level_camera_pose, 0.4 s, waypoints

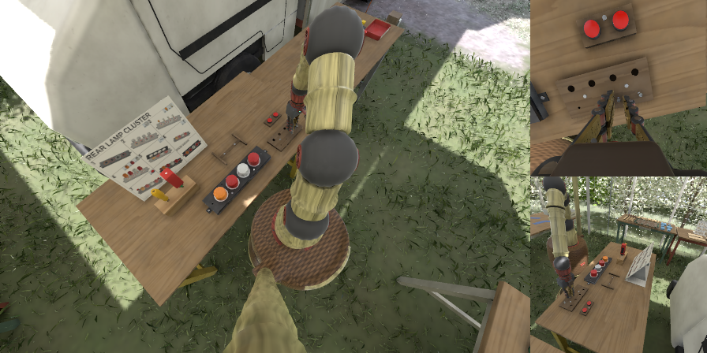R 148 840 644, 0 100 0, 78 0 62, 18. Base. Camera 897, 0 92 39, 100 0 0
R537710411500600500578500562018 B500500500

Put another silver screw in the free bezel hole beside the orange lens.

R537714411500600500578500562018
